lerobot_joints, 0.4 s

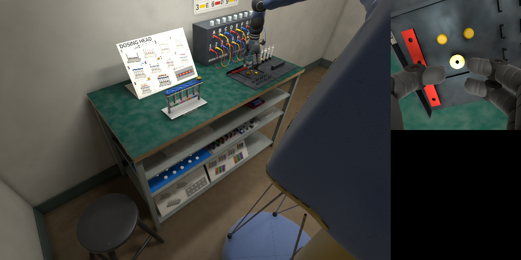R joints 112 61 -128 101 -70 6 -31, 711 -530 859, -1 0 -100, -93 37 1, 25, tips 0 -25 159, 15 23 160, -15 23 160. Torso joints 669. Base. Camera 26 554 1474, 54 -49 -68, -67 -74 -1
{"j1.pos": 111.8, "j2.pos": 61.2, "j3.pos": -128.0, "j4.pos": 100.8, "j5.pos": -70.3, "j6.pos": 6.5, "j7.pos": -30.8, "grip.pos": 17, "thumb_x.pos": 0.0, "thumb_y.pos": -24.8, "thumb_z.pos": 158.6, "index_x.pos": 15.2, "index_y.pos": 23.0, "index_z.pos": 160.5, "middle_x.pos": -15.2, "middle_y.pos": 22.8, "middle_z.pos": 160.3, "t1.pos": 669.0, "forward.pos": 0.0, "left.pos": 0.0, "turn_left.pos": 0.0}

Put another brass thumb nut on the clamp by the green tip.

{"j1.pos": 111.3, "j2.pos": 61.3, "j3.pos": -128.0, "j4.pos": 100.7, "j5.pos": -69.8, "j6.pos": 6.2, "j7.pos": -30.7, "grip.pos": 17, "thumb_x.pos": 0.0, "thumb_y.pos": -24.7, "thumb_z.pos": 158.6, "index_x.pos": 15.2, "index_y.pos": 22.8, "index_z.pos": 160.6, "middle_x.pos": -15.2, "middle_y.pos": 22.7, "middle_z.pos": 160.3, "t1.pos": 668.8, "forward.pos": 0.0, "left.pos": 0.0, "turn_left.pos": 0.0}
